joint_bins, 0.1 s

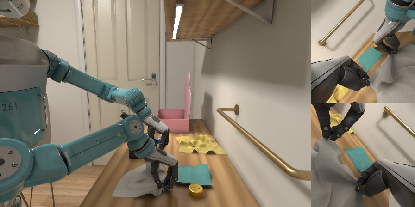R joints 56 8 -60 76 17 -67 44, 593 -5 16, 2 0 -100, 97 23 2, 2, tips 15 33 125, 21 50 125, 4 49 126. L joints 64 36 -67 101 34 -69 50, 566 139 68, 0 0 -100, -98 20 0, 0, tips 15 -39 125, 22 -50 126, 4 -46 125. Torso joints 259. Base. Camera 600 -537 378, -7 98 -19, 100 7 0

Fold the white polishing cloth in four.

128 128 128 128 128 128 128 0 128 130 128 128 127 127 128 128 128 128 128 128 128 128 128 128 0 128 128 128 128 128 128 128 128 128 128 128 128 128
